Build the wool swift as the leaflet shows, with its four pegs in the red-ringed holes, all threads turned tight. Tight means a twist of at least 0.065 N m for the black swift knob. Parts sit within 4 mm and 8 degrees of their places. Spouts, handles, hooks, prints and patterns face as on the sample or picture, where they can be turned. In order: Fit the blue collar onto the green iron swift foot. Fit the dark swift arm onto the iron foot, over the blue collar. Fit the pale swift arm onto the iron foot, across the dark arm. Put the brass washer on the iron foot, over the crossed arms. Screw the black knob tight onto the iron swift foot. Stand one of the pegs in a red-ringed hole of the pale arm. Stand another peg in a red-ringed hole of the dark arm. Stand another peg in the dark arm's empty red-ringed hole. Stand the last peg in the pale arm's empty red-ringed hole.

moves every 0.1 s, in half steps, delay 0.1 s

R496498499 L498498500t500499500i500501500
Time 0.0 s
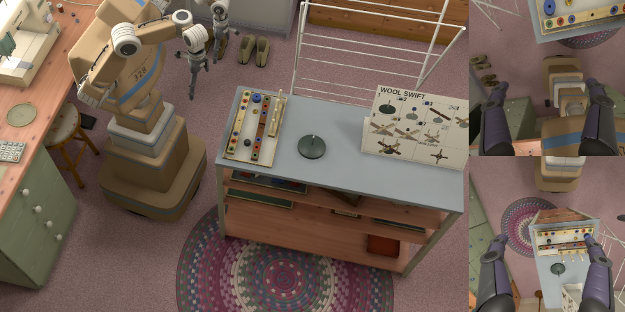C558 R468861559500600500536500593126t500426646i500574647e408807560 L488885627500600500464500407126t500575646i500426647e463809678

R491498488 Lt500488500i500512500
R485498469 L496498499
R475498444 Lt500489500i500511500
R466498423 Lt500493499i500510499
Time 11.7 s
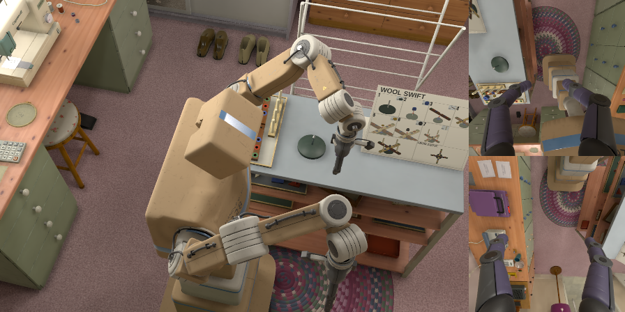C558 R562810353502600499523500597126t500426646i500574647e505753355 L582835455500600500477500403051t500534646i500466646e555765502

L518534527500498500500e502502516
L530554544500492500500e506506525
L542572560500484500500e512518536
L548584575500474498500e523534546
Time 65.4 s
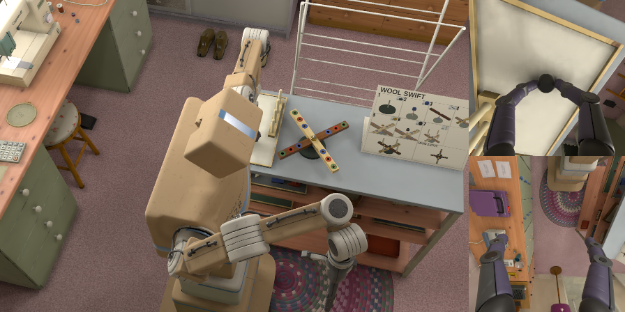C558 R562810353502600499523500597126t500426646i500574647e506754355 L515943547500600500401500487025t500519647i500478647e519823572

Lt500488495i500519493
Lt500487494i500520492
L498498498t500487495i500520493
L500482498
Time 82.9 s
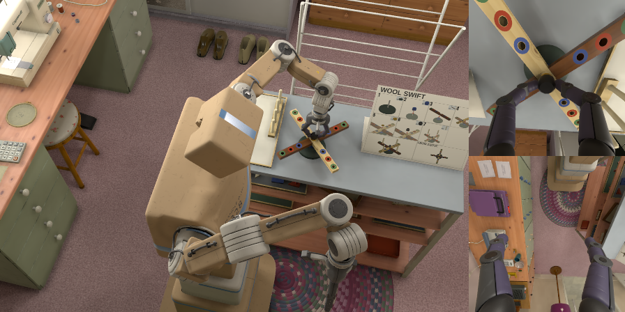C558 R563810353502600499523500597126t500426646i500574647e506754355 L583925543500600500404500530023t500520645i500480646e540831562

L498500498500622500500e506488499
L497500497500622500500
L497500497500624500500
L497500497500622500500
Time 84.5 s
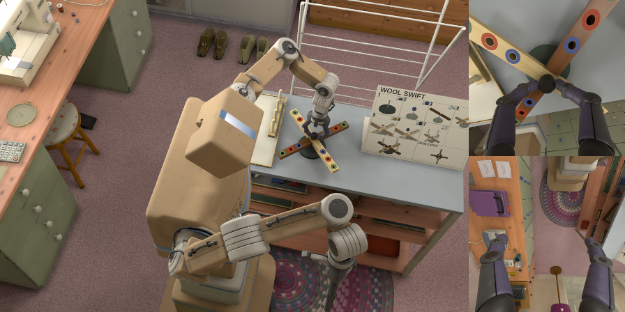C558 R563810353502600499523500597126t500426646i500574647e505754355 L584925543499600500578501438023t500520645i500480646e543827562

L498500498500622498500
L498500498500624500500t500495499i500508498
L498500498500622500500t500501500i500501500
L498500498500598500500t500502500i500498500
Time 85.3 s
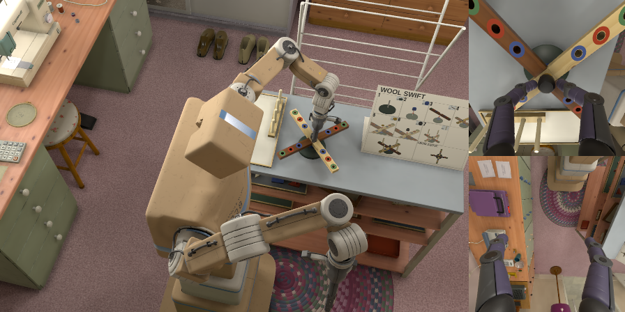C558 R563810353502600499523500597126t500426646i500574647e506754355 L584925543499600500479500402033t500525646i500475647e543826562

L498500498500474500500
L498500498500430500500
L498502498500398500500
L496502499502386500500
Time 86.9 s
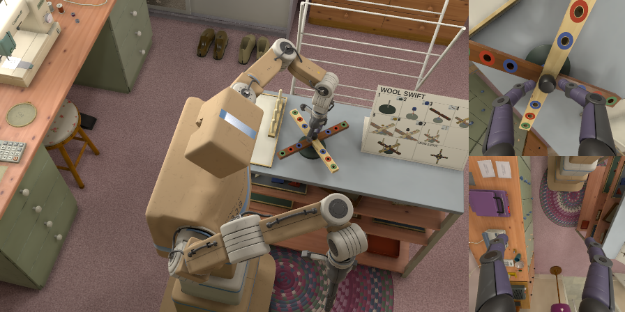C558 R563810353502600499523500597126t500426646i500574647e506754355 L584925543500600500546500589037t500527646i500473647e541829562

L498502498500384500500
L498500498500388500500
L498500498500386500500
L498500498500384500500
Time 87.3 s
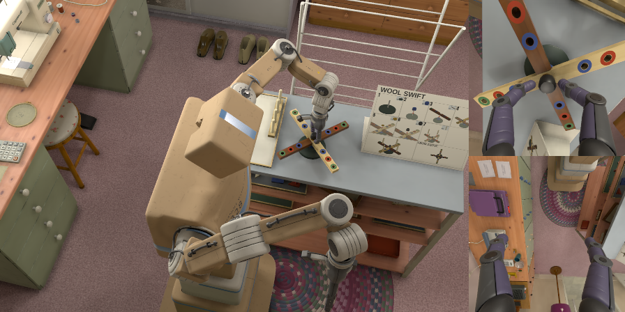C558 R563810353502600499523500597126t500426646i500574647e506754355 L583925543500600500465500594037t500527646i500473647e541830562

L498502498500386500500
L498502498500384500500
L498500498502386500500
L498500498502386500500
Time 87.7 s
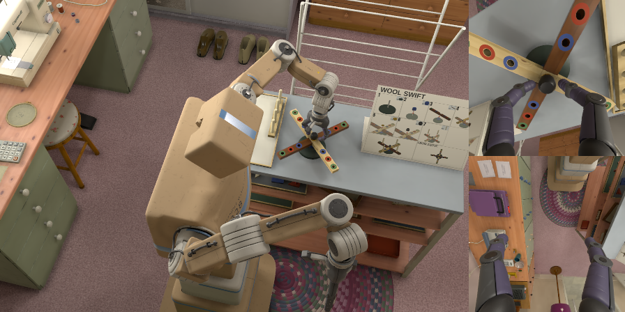C558 R563810353502600499523500597126t500426646i500574647e506754355 L584925543500600500412500548037t500527646i500473647e541830562

L498500498500384500500t500496500i500505500e502496500
L498502498500386498500
L498500498500410498500t500496500i500505500
L496500499500454500500t500496500i500505500
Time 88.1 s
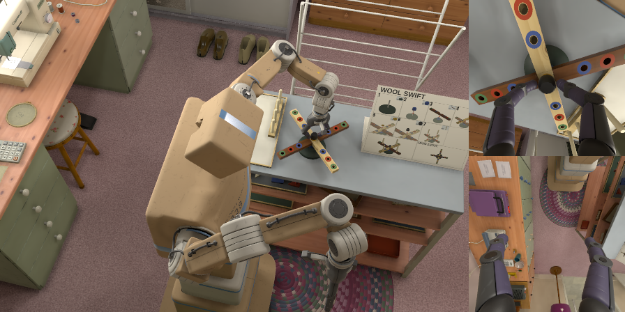C558 R563810353502600499523500597126t500426646i500574647e506754355 L584925543500600500407500464029t500523646i500478647e541831562

L498500498500486500500t500496500i500505500
L498502498t500496500i500502500
Lt500498499i500505498
L498502498500516500500t500492497i500514495
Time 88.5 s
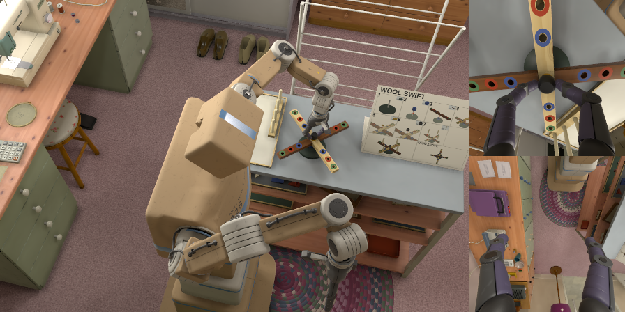C558 R563810353502600499523500597126t500426646i500574647e506754355 L584925543500600500409500458025t500521646i500479647e541831562

L498502498500544500500t500486495i500523491
L498500498500562500500t500484494i500524490
L496500499500570500500i500524490
L498500498500572500500
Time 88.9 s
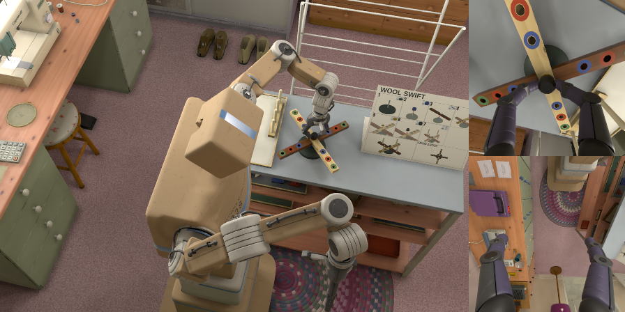C558 R563810353502600499523500597126t500426646i500574647e506754355 L584925543500600500401500489022t500520646i500481646e541831562

L498500498500572500500
L498500498500572500500
L498500498500570500500
L498500498500570500500
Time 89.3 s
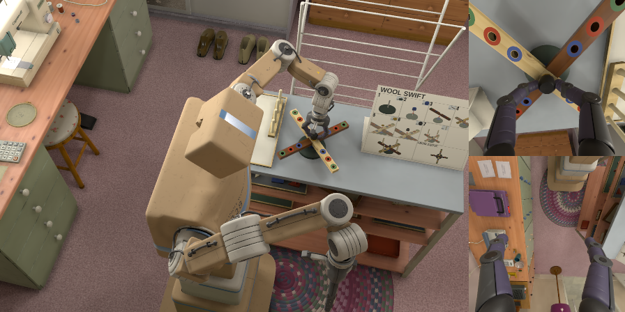C558 R563810353502600499523500597126t500426646i500574647e505754355 L583925543500600500408500540022t500520645i500481646e541831562

L498500498500570500500
L498500498500570500500
L498500498500570500500
L498500498500572500500
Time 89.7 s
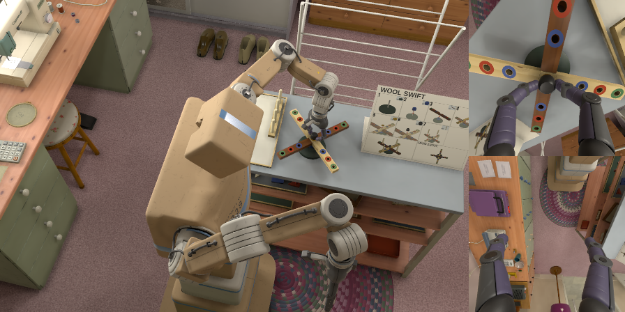C558 R563810353502600499523500597126t500426646i500574647e506754355 L583925543500600500439500579022t500520646i500481646e541830562

L498500498500570500500
L498500498500572498500e506490499
L498500498500572498500
L498502498500492500500
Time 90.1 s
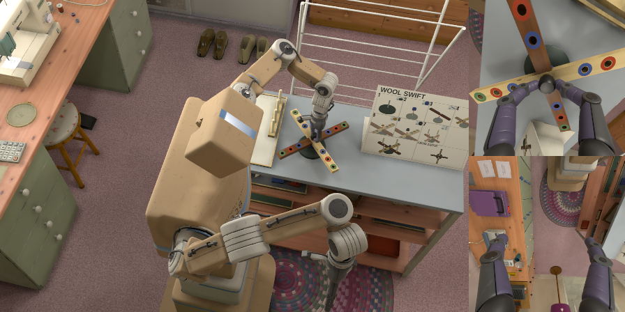C558 R563810353502600499523500597126t500426646i500574647e506753355 L584925543500600499491501600022t500520646i500481646e541829562

hold
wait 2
L496500499
Lt500482493i500526489
L496500499500506500500t500478490i500532484
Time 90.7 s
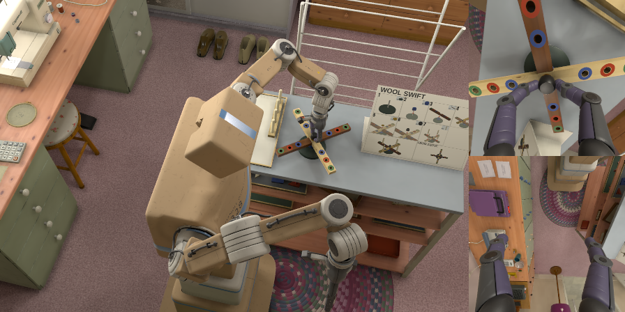C558 R563810353502600499523500597126t500426646i500574647e505753355 L584925543500600499476501597022t500520646i500481646e541829562

L496500499500514500500t500477490i500533484
L496500499500518500500i500534483
L496500499500518500500
L496500499502520500500
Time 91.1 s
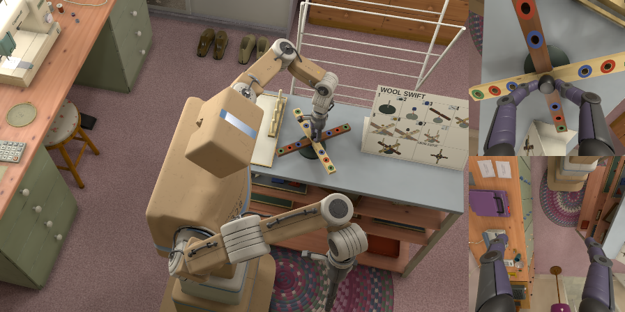C558 R563810353502600499523500597126t500426646i500574647e505753354 L583925543500600499485501599021t500519645i500481646e541829562

L496500499502520500500
L496500499500516500500
L498500498500510500500
L498500498500508500500
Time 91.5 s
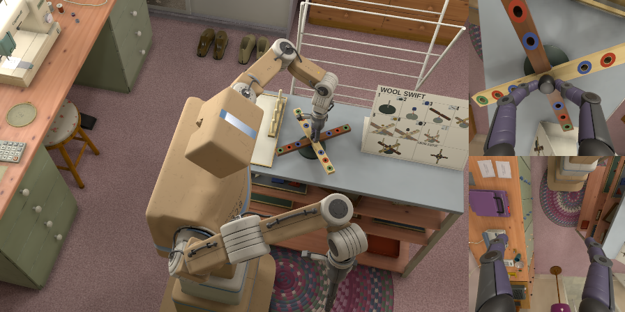C558 R562810353502600499523500597126t500426646i500574647e505753355 L583925543500600499496501600021t500519645i500481646e541829562

L498500498500498500500
hold
hold
hold
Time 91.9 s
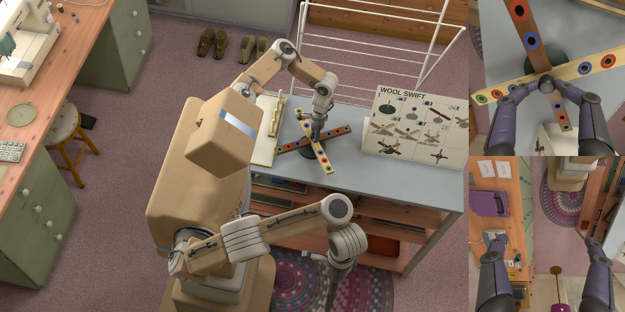C558 R563810353502600499523500597126t500426646i500574647e506754355 L583925543500600499495501600022t500520646i500481647e541829562

hold
Lt500484494i500525490
Lt500495499i500508498
Lt500501500i500499500
Lt500503500i500497500
Lt500505500i500495500
Lt500507500i500493500
hold
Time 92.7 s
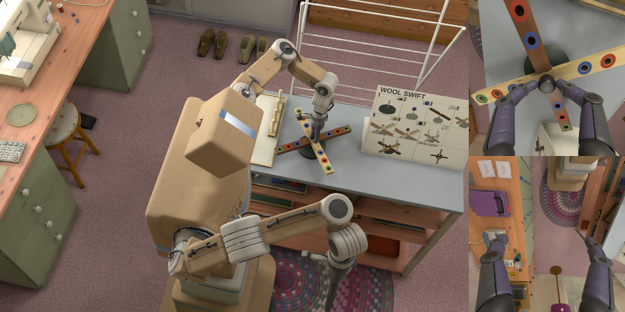C558 R563810353502600499523500597126t500426646i500574647e506754355 L583925543500600499496501600032t500525646i500476647e541829562

Lt500503500i500497500
L498496498
L496480499
L492464502500502500500t500495500i500505500
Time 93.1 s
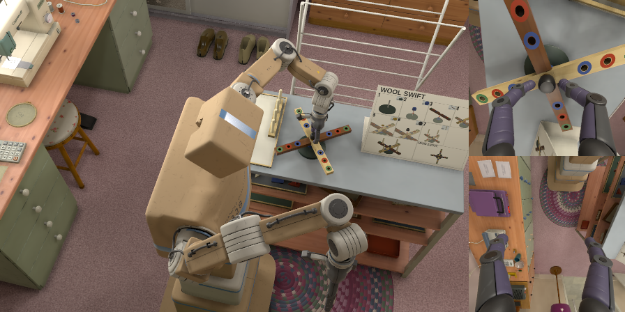C558 R563810353502600499523500597126t500426646i500574647e506754355 L583924543500600499496501600039t500528646i500473647e541829562

L478456511500510500500
L463458519500518500500t500495500i500505500
L456468522500528500500t500494498i500510497
L456482522500534500500t500499500i500502500
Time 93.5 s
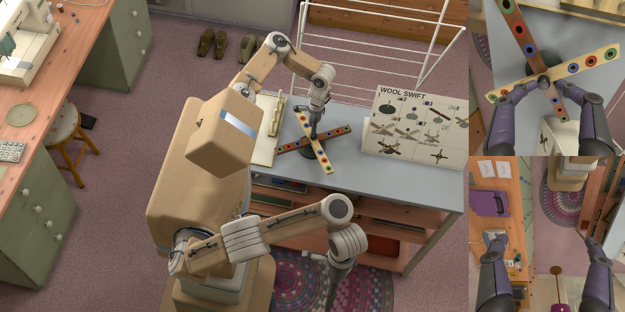C558 R562810353502600499523500597126t500426646i500574647e505753355 L577915547500600499508501600026t500522646i500479646e534823567

L457490520500538500500i500499500
L457492520500538500500
L455494518500538500500
L457496518500536500500
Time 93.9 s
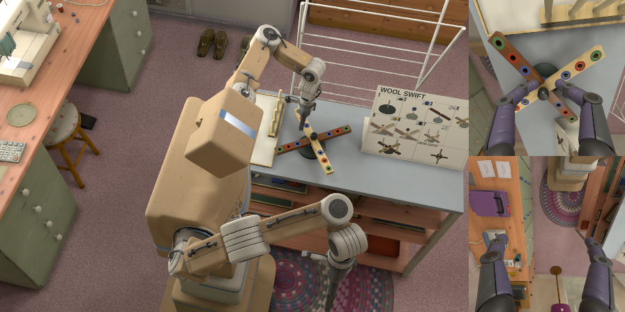C558 R563810353502600499523500597126t500426646i500574647e506754355 L569913551500600499534501594027t500522646i500478646e525819571

L456496516500536500500
L456498516500536500500
L456498516500538500500
L456498514500538500500
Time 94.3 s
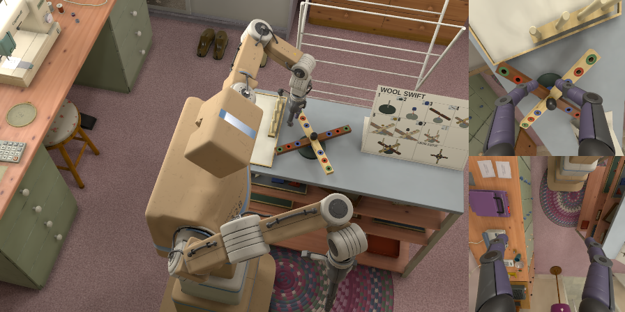C558 R562810353502600499523500597126t500426646i500574647e506754355 L560912555500600499558500581027t500522646i500478646e518815573

L456498514500536500500
L456498514500536500500
L456500514500538500500
L456500512500538500500e464484502
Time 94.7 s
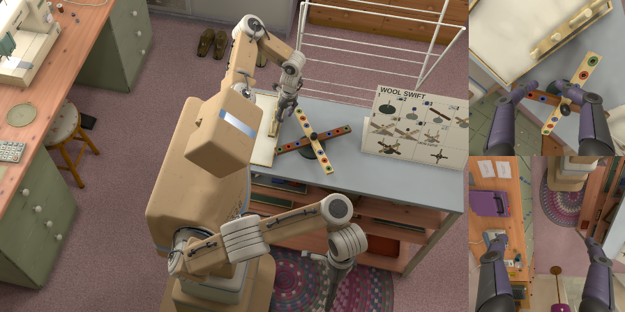C558 R562810353502600499523500597126t500426646i500574647e506754355 L551912558500600499577500563027t500522646i500478646e511811574

L454504512500536498500e461484501
L455510510500528498500e467486499
L465520508502516500500
L480524504500506500500
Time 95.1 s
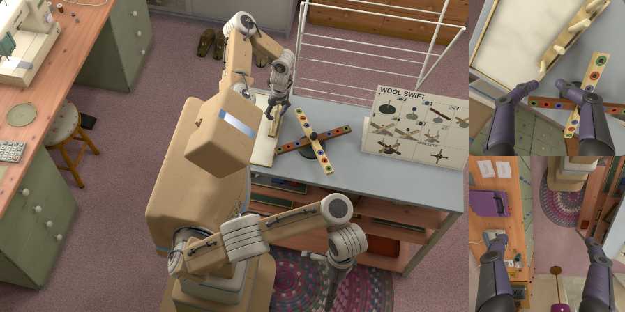C558 R562810353502600499523500597126t500426646i500574647e506754355 L543913560500600500589500546027t500522646i500478646e505808574

L492518500500502500500
hold
hold
hold
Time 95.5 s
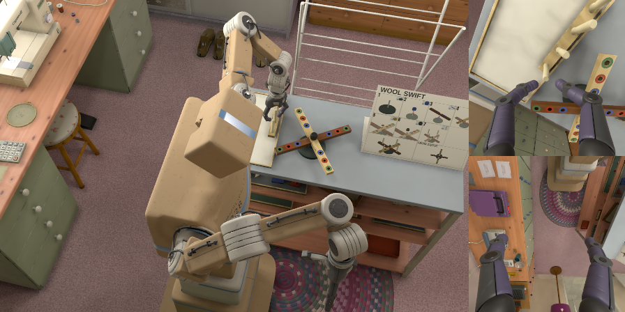C558 R563810353502600499523500597126t500426646i500574647e506754355 L542916560500600500589500546027t500522646i500478646e505809574

hold
hold
hold
L498516500
L498532500500498500500
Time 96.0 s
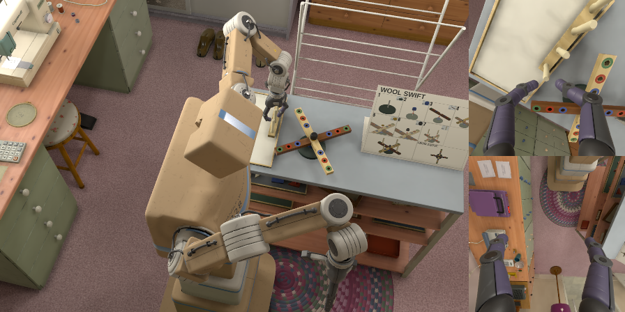C558 R562810353502600499523500597126t500426646i500574647e506754355 L542916560500600500589500546027t500522646i500478646e506809574

L498544498
L498548498
L498548498
L498546498
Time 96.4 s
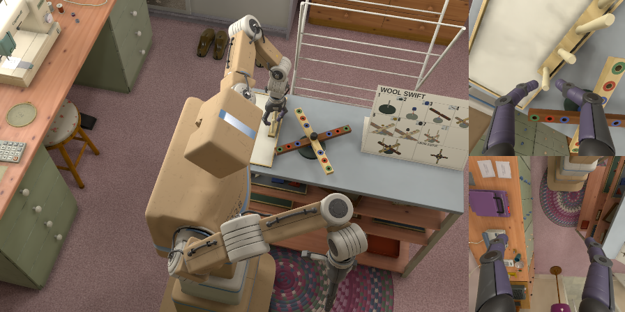C558 R563810353502600499523500597126t500426646i500574647e506754355 L542926560500600500589500546027t500522646i500478646e511813574

L498538498
L498530500
L496516499
hold
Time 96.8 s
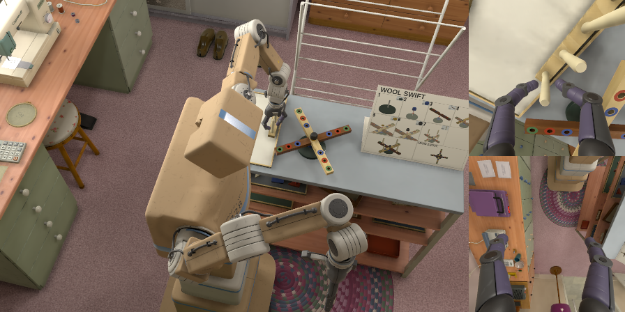C558 R563810353502600499523500597126t500426646i500574647e506754355 L542932560500600500589500546027t500522646i500478646e515816573

hold
Lt500495500i500504500
hold
Lt500495500i500504500
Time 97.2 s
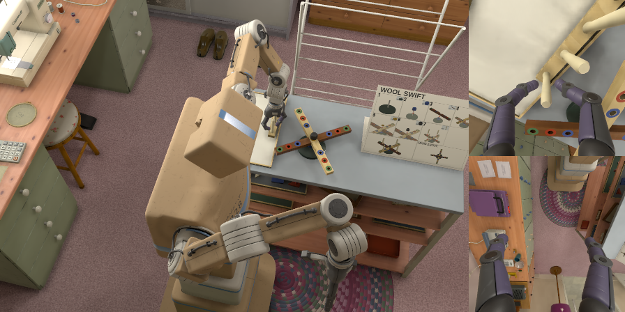C558 R562810353502600499523500597126t500426646i500574647e506754355 L542932560500600500589500546021t500519646i500480646e515816573

Lt500495500i500505500
Lt500495500
Lt500495500i500505500
Lt500495500i500505500
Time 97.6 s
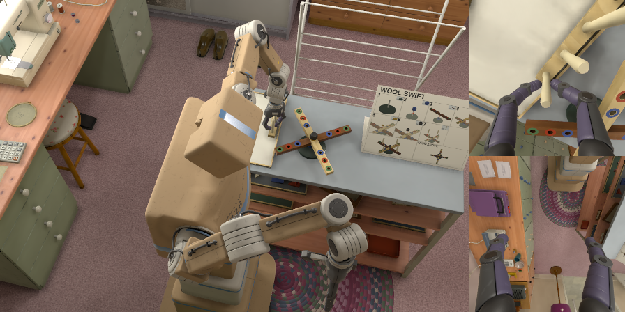C558 R562810353502600499523500597126t500426646i500574647e506754355 L542932560500600500589500546012t500513646i500485647e515816573

Lt500499500i500501500
Lt500489495i500517493
Lt500478488i500532481
L500498500t500471481i500542470
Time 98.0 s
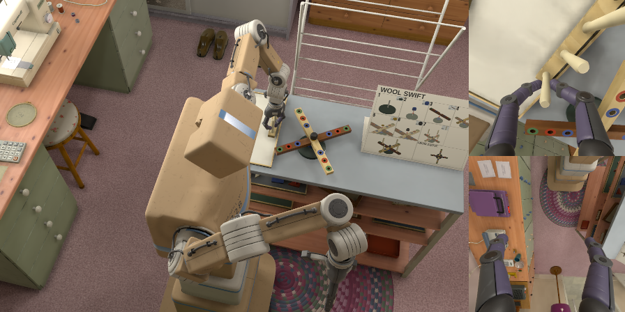C558 R562810353502600499523500597126t500426646i500574647e506754355 L542932560500600500589500546007t500511646i500487646e515816573

L500482500t500472482i500540472
L501464496t500472482i500541472
L515446484t500472483
L532440470
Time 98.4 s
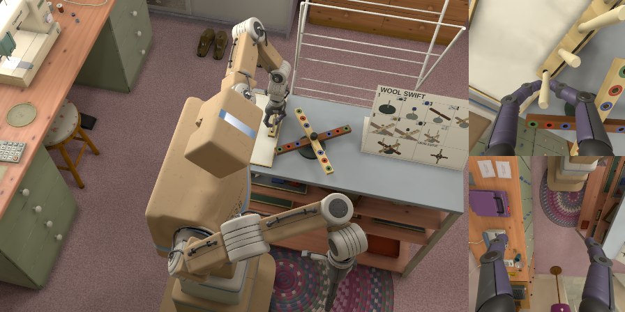C558 R562810353502600499523500597126t500426646i500574647e506754355 L544925559500600500589500546006t500510645i500487646e512813574

L555448453
L573460441
L582472435
L585478432
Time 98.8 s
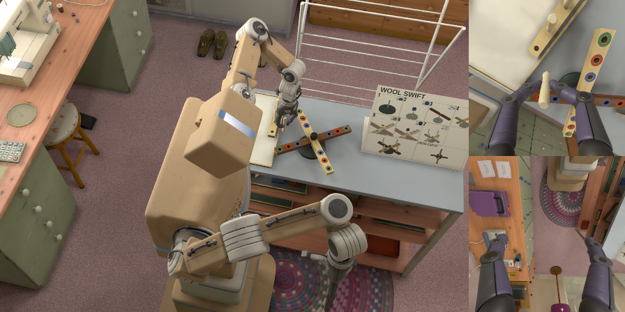C558 R563810353502600499523500597126t500426646i500574647e506754355 L558916548500600500589500546006t500510645i500487646e520817572

L583482430
L585482430e592528463
L583482430e592524453
L585482430502502500500e594514444
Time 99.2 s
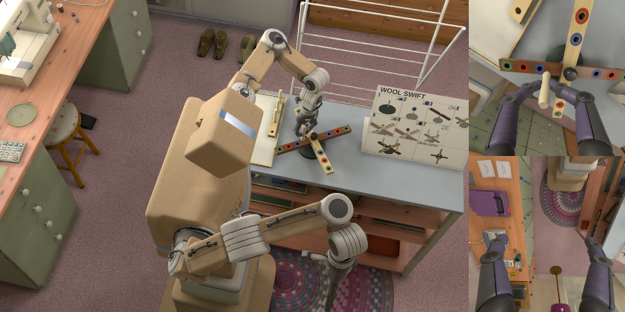C558 R563810353502600499523500597126t500426646i500574647e506753355 L576911534500600500589500546006t500510645i500487646e538824565

L581488431e589504439
L578490435e582488437
L565502444e570482439
L550516458e550488450
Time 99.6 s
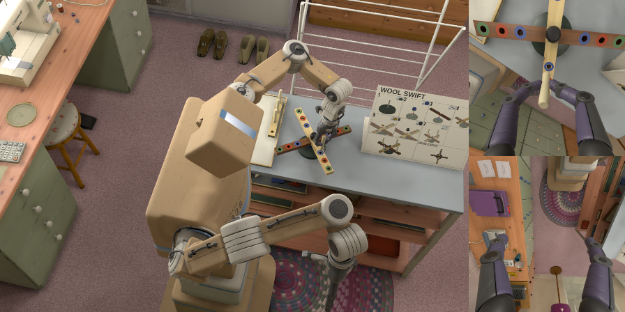C558 R563810353502600499523500597126t500426646i500574647e505753354 L591910522499600500589500546006t500510645i500487646e551824556

L528528477e529500467
L508530490
L500522498
hold
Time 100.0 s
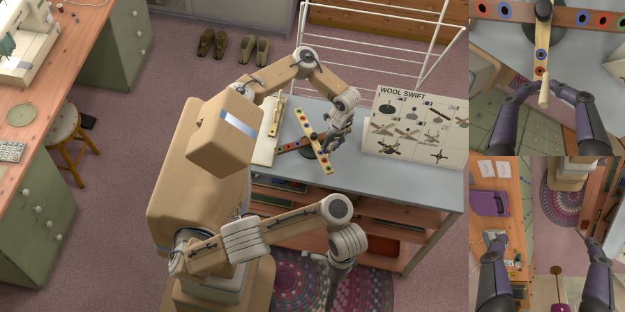C558 R563810353502600499523500597126t500426646i500574647e505753354 L596915518500600500589500546006t500510645i500487646e558824548

hold
hold
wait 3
L488500494498500500500
L481500490497500503500
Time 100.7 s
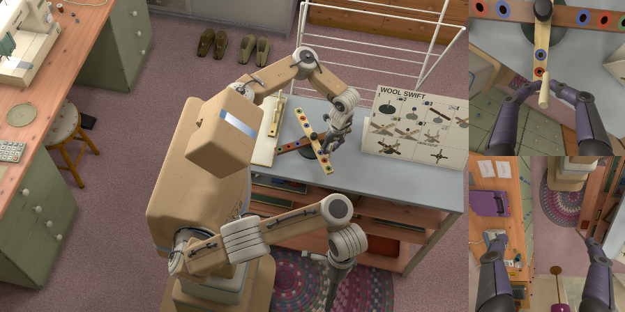C558 R563810353502600499523500597126t500426646i500574647e505753354 L596915518500600500589500546006t500510645i500487646e558824548

L479500490495500505500
L484500491
hold
hold
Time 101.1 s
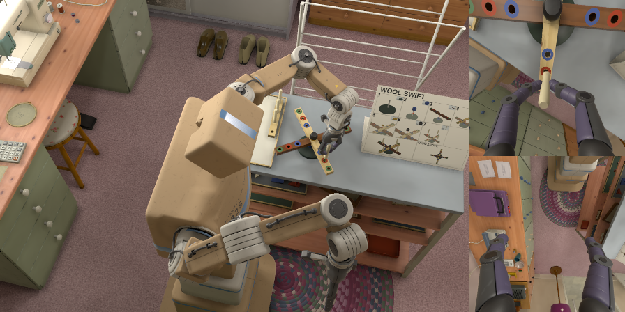C558 R563810353502600499523500597126t500426646i500574647e505753354 L593915517497600497589503546006t500510645i500487646e557824549

hold
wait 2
L496502499
L496506499
L496508499
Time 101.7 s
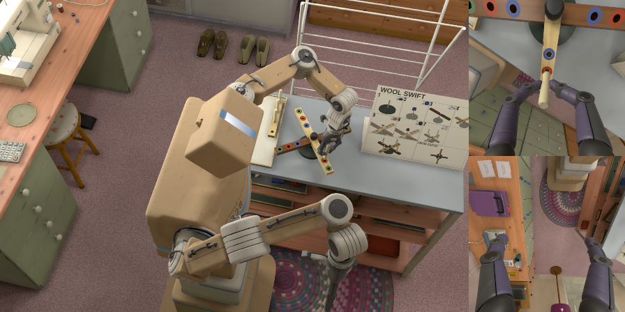C558 R563810353502600499523500597126t500426646i500574647e505753354 L593916517497600497589503546006t500510645i500487646e557825549

L498510498
L498512498
L498512498
L498512498
